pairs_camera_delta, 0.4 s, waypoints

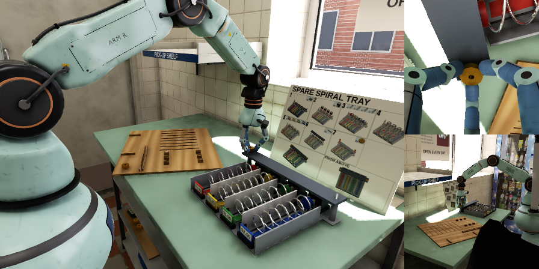R 173 46 905, 1 94 35, -96 -9 25, 22, tips 0 -19 145, 17 9 145, -16 10 145. Base. Camera 451, 0 -94 -35

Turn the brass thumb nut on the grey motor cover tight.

position x=+0 y=-1 z=+0 rotation rx=+0.3 ry=+48.6 rz=+18.2 grip=-15 thumb thumb_x=+0 thumb_y=+10 thumb_z=-4 index index_x=-14 index_y=-6 index_z=-7 middle middle_x=+12 middle_y=-9 middle_z=-7 | base forward=+0 left=+0 turn_left=+0.0
